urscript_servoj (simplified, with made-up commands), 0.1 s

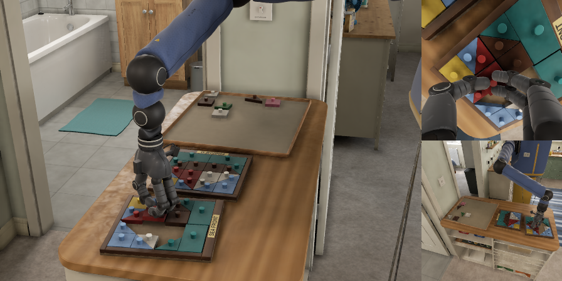R joints 87 9 -109 81 -70 0 22, 781 71 32, 1 0 -100, -77 64 0, 2, tips 0 -15 158, 15 9 160, -15 10 160. Torso joints 831. Base. Camera 439 1244 777, 15 -90 -42, -99 -16 -2
servoj([1.5099, 0.1542, -1.9049, 1.4065, -1.2293, -0.0077, 0.3857])
rq_move(252)
set_thumb([0.000, -0.015, 0.158])
set_index([0.015, 0.009, 0.160])
set_middle([-0.015, 0.010, 0.160])
set_torso([0.831])
set_base([0.000, 0.000, 0.0000])

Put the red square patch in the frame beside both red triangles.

servoj([1.4998, 0.1527, -1.9068, 1.3988, -1.2221, -0.0157, 0.3890])
rq_move(255)
set_thumb([0.000, -0.013, 0.157])
set_index([0.015, 0.008, 0.159])
set_middle([-0.015, 0.009, 0.159])
set_base([0.000, 0.000, 0.0001])
